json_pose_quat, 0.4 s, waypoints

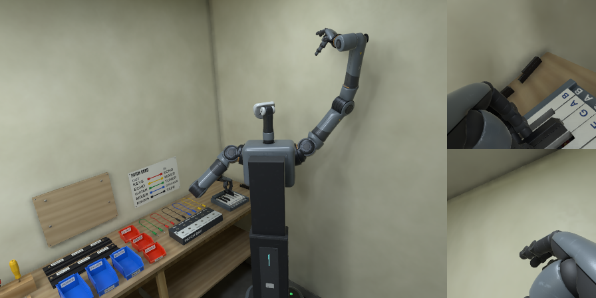R 186 -265 1942, 73 54 -42, 57 -14 81, 96, tips 17 -13 122, 29 106 123, 6 107 125, -18 107 121. L 381 342 950, 4 -6 -100, -80 60 -6, 5, tips 17 -35 123, 24 -56 125, 6 -56 125, -14 -43 56. Base. Camera -1454 -131 1916, 92 24 -32, 23 -97 -8
{"right": {"position": [0.186, -0.265, 1.942], "rotation": [0.123, 0.545, 0.643, 0.524], "gripper": 0.096, "thumb": [0.017, -0.013, 0.122], "index": [0.029, 0.106, 0.123], "middle": [0.006, 0.107, 0.125], "ring": [-0.018, 0.107, 0.121]}, "left": {"position": [0.381, 0.342, 0.950], "rotation": [0.002, -0.446, 0.895, -0.035], "gripper": 0.005, "thumb": [0.017, -0.035, 0.123], "index": [0.024, -0.056, 0.125], "middle": [0.006, -0.056, 0.125], "ring": [-0.014, -0.043, 0.056]}, "base": [0.000, 0.000, 0.000]}

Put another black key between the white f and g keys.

{"right": {"position": [0.187, -0.266, 1.941]}, "left": {"position": [0.380, 0.343, 0.946], "rotation": [0.002, -0.446, 0.895, -0.033], "gripper": 0.000, "thumb": [0.019, -0.053, 0.117], "index": [0.023, -0.045, 0.121], "middle": [0.006, -0.047, 0.121], "ring": [-0.013, -0.043, 0.056]}}
